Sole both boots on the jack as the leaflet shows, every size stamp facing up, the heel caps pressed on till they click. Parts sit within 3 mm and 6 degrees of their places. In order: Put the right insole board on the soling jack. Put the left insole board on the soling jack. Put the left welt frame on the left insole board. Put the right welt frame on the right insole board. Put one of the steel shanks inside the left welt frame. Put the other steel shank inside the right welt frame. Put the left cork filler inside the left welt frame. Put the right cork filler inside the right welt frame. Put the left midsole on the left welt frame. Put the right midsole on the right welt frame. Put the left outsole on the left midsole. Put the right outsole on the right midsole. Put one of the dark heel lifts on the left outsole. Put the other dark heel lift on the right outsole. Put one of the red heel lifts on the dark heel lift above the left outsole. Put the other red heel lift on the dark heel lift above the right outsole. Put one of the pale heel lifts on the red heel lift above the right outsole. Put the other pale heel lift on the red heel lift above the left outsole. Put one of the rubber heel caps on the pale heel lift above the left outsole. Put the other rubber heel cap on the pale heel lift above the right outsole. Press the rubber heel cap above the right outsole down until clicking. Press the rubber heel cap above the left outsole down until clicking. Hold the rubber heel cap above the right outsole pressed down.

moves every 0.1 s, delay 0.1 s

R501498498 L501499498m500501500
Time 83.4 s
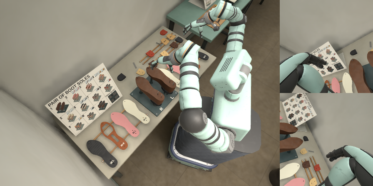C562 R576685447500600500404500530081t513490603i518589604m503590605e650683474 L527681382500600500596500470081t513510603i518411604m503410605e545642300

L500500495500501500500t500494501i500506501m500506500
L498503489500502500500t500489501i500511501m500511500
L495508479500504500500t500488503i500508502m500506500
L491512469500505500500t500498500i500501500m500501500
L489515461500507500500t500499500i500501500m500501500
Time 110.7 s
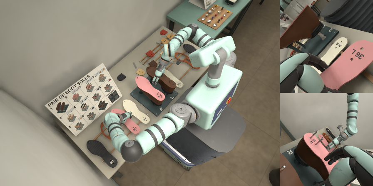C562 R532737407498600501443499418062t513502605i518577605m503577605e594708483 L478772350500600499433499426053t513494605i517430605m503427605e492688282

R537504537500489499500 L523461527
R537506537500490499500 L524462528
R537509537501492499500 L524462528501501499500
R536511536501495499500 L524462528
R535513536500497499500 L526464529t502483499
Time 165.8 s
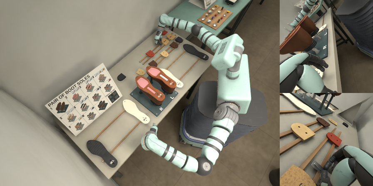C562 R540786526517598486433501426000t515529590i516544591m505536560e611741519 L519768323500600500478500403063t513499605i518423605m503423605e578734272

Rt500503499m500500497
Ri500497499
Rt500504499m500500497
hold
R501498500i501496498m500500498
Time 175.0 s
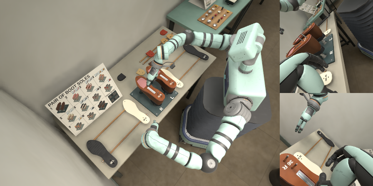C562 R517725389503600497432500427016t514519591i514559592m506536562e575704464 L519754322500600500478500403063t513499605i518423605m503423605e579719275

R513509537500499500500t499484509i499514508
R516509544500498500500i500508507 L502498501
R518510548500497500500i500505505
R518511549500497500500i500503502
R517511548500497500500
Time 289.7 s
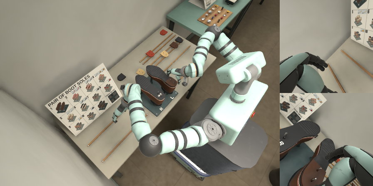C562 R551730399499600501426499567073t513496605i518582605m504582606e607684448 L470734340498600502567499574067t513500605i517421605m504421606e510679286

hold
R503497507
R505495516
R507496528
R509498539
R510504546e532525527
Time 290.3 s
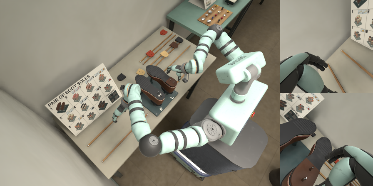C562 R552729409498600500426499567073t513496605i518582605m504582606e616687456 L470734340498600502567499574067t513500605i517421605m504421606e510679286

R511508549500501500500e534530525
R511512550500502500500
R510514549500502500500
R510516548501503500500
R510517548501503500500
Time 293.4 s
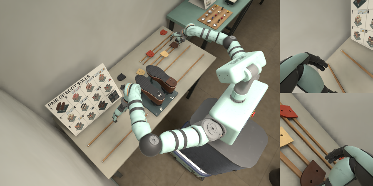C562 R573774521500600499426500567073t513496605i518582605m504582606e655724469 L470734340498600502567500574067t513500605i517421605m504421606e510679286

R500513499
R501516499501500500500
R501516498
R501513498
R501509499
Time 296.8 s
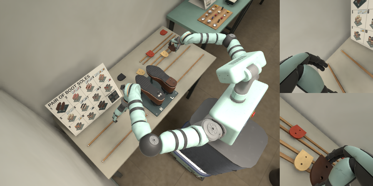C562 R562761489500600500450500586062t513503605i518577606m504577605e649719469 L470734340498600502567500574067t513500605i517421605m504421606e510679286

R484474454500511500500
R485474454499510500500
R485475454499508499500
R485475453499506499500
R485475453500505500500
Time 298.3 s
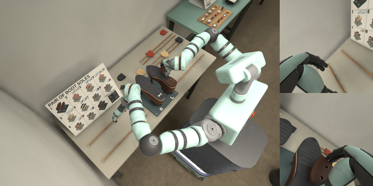C562 R537729410501600501452500588062t513502605i517577606m504577605e600684441 L470734340498600502567499574067t513500605i517421605m504421606e510679286

R488496449499486501500
R489499450499486500500
R490502453500486500500
R491504458500487501500e482517476
R494506471499491501500
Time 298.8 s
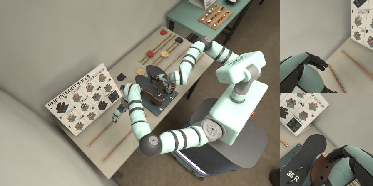C562 R531729383501600501431500572062t513502605i517577606m504577605e589688426 L470734340498600502567499574067t513500605i517421605m504421606e510679286

R498507484499495501500
R500504493
hold
hold
hold
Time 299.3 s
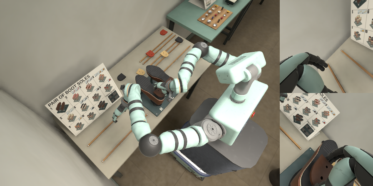C562 R529732376500600500426500567062t513502605i517577606m504577605e587691424 L470734340498600502567499574067t513500605i517421605m504421606e510679287

hold
hold
R503498502
hold
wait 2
R502501500501499499500
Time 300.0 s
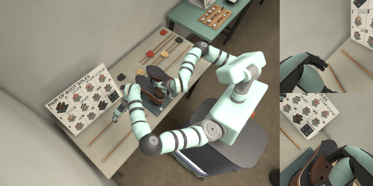C562 R529732377500600500426500567062t513502605i517577606m504577605e587691424 L470734340498600502567499574067t513500605i517421605m504421606e510679286

R502504499502499498500
R501504499t499510500i501494500
R501503500
R502503500
R502503500
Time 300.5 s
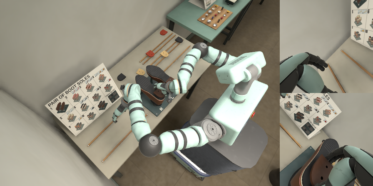C562 R529734377502600502425500567062t512502605i518577605m504577605e586692423 L470734340498600502567499574067t513500605i517421605m504421606e510679286

hold
hold
hold
R502502500
R502506500501500500500
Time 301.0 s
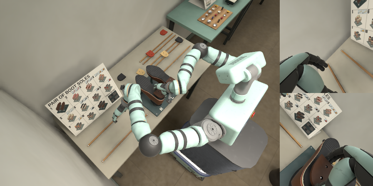C562 R529736376502600502425500567062t513502605i518577605m504577605e586693423 L470734340498600502567499574067t513500605i517421605m504421606e510679286

R501507500501500499500
R501507500501500499500
hold
hold
hold
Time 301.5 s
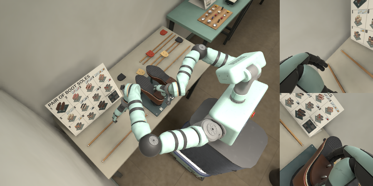C562 R529739376503600503425500567064t513501605i518577605m504577605e586695423 L470734340498600502567499574067t513500605i517421605m504421606e510679286

Rt500505500i500497500m500498500
Rt500499500i500499500m500499500
Ri500501500m500501500
Rt500499500i500502500m500502500
Rt500499500i500503500m500503500
Rt500498500i500503500m500504500
Rt500497500i500503500m500505500
Rt500498500
Rm500502500
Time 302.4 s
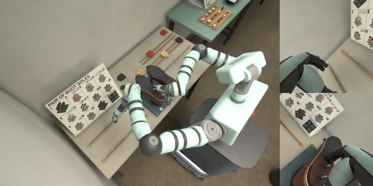C562 R529739376503600503425500567071t513498605i519581605m504582605e586695423 L470734340498600502567499574067t513500605i517421605m504421606e510679286

hold
R501495500
R501488500e500499500
R501482499i500501500e501495500
R501477499t500499500i499501500e501489497
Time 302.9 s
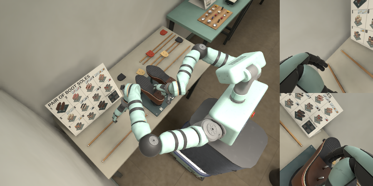C562 R529735376503600503425500567073t513498605i519582605m504583605e586693422 L470734340498600502567499574067t513500605i517421605m504421606e510679286

R502478506e503490502
R504483517500499500500t500499500
R505490530500498500500
R506495542500498501500
R507498549e519518537
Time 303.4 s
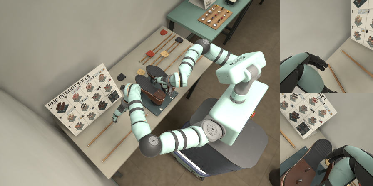C562 R530728389502600503424500565074t513496605i518583605m504583605e591691433 L470734340498600502567499574067t513500605i517421605m504421606e510679287

R508501551e521522536
R508504550
R509507549499501500500
R510510549499502500500
R510512549500503501500e526526524
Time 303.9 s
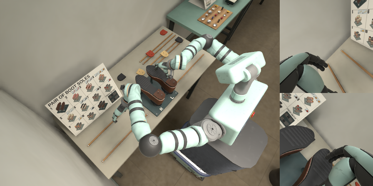C562 R533731414502600501424500565074t513496605i518583605m504583605e602700448 L470734340498600502567499574067t513500605i517421605m504421606e510679286

R511515548500503501500e526528521
R512517547
R512519546500502500500
R512520545
R512521544500501501500
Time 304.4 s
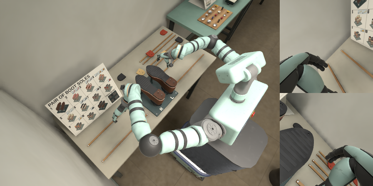C562 R539742443501600501427501569074t513496605i518583605m504583605e620715461 L470734340498600502567499574067t513500605i517421605m504421606e510679286

R512522544500500501500
R512523544500499501500
R512524544500498501500
R511524541500498500500
R510522537500498500500
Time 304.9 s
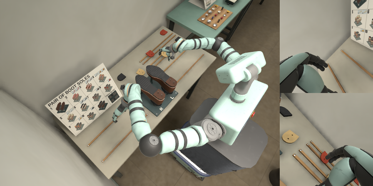C562 R545756467501600500426501567074t513496605i518583605m504583605e635725466 L470734340498600502567499574067t513500605i517421605m504421606e510679286

R508518530500498501500
R506513520
R503507510501499500500
R501502503
hold
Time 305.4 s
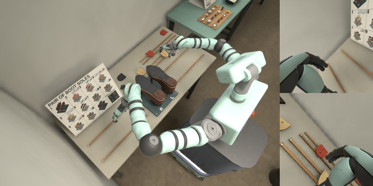C562 R547763477500600500424500565074t513496605i518583605m504583605e639729466 L470734340498600502567500574067t513500605i517421605m504421606e510679286

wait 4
R501498498
hold
hold
hold
B502498500
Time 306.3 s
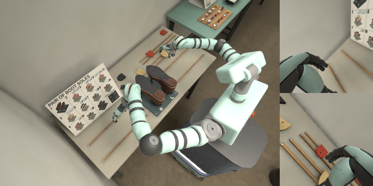C562 R547763477500600500424500565074t513496605i518583605m504583605e639729466 L470734340498600502567500574067t513500605i517421605m504421606e510679286

B509491500
B519480500
B528471500
R501503507 B534464500
B538459500
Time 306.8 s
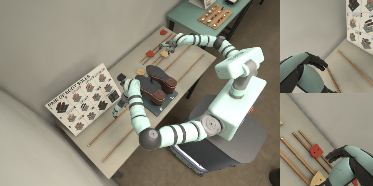C562 R547763490500600501424500565074t513496605i518583605m504583605e639729482 L470734354498600503567499574067t513500605i517421605m504421606e509679304

B541458500
B540459500
B536462500
B531468500
B523476500
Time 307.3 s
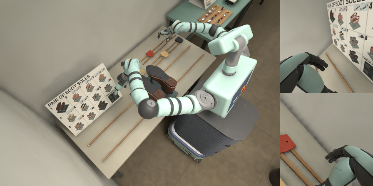C562 R546763519500600500424500565074t513496605i518583605m504583605e638729508 L469734383498600502567500574067t513500605i517421605m504421606e509679328

B514485500
hold
hold
hold
hold
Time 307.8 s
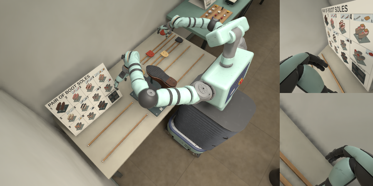C562 R546762528500600501424500565074t513496605i518583605m504583605e638729517 L469734391498600503567499574067t513500605i517421605m504421606e509679337

hold
hold
hold
hold
hold
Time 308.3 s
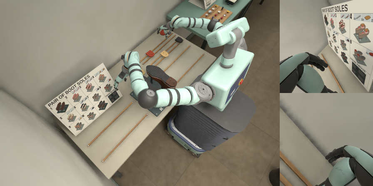C562 R545763529500600500424500565074t513496605i518583605m504583605e638729517 L469734392498600502567500574067t513500605i517421605m504421606e508679338

hold
Rm500499500
Rt500499500i499501500m500492499
Rt500497500i497503500m500475492
Rt500495499i496505499m501460475
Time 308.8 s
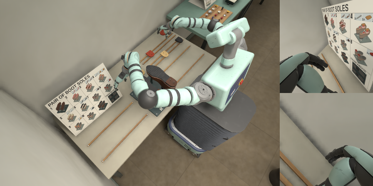C562 R545763529500600500424500565073t513496605i517583605m504581605e638729517 L469734392498600502567500574067t513500605i517421605m504421606e508679338

Rt500495499i496504499m501464463
Rt500496499m502480470
hold
Rm500498494
Rm500499495
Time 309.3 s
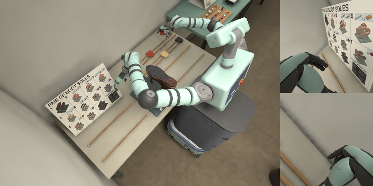C562 R545763529500600500424500565061t512490603i513588604m505537567e638729517 L469734392498600502567500574067t513500605i517421605m504421606e508679338

R502499501t500503501i500497501
R503501507t500508501i500492501
R504504516500499500500t500511497i500489497
R507509526500498500500t500508497i500494497
R510513536500498500500t500504495i500496494
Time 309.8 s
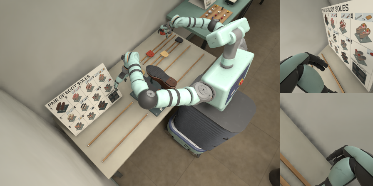C562 R546764534500600500423500564045t512499603i513578604m505536562e639730518 L469734392498600502567499574067t513500605i517421605m504421606e508679338

R511514542t500503499i500499500
R511515544500501501500t500499500i500500499
R511515542t500501499i500500499
R510513536501502500500t500505498i500495499m500500499
R507510524t500509499i500492500m500500497
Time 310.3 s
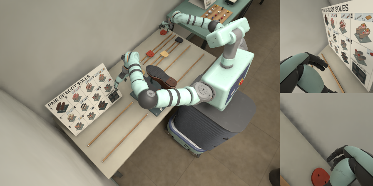C562 R552773557500600499423501564041t513502600i513576600m505536562e639732517 L469734392498600502567500574067t513500605i517421605m504421606e508679338

R504506513t500499499i500501500m501500500
R502502505t500499500i500500499
Rt500502500i500497499m500500499
R501498499t500497499i500503499m500500499
Ri500504499m500500501
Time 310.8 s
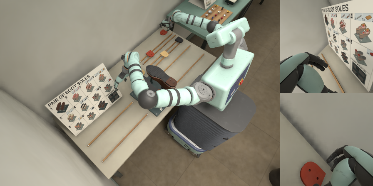C562 R553776562500600500424500565036t512506600i513572600m506536562e638732517 L469734392498600502567500574067t513500605i517421605m504421606e508679338

R501500500
R500507500
R500513499
R500516499500500501500
R500516500
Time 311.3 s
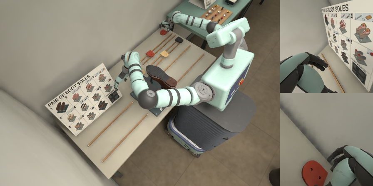C562 R552781562500600500424500565041t513502599i513576599m506536562e637735516 L469734392498600502567500574067t513500605i517421605m504421606e508679338

R501512500
R501508499t500504495i500496495
R501504498t500509492i500490493
R501501499t500507498i500496500
R501501499t501507501i501493501m500500498
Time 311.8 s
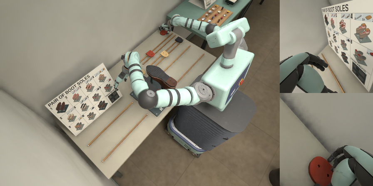C562 R552787562500600500424500565033t513508593i513570594m506536562e637737515 L469734392498600502567500574067t513500605i517421605m504421606e508679338

R501502499t500502503i500498502
Rt500503499i500496497m500500498
Rt500503498
Rm500500499
Ri501497499
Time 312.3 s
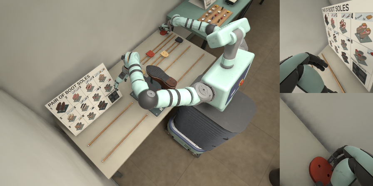C562 R552787562500600500424500565032t512508593i512569593m506536560e636737514 L469734392498600502567499574067t513500605i517421605m504421606e508679338

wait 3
R501500499
hold
R501499500
hold
R501498499
hold
R501498499
R502497499
